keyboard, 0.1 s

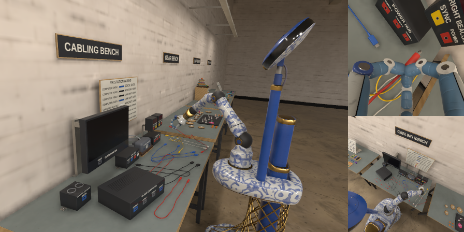R 18 553 1786, -67 71 22, 0 -30 95, 0, tips 0 -9 133, 5 3 130, -7 6 134. Base. Camera 702, 1 24 97, 100 -6 0

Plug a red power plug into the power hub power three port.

> a3 f23 k1 e1 l1 z23
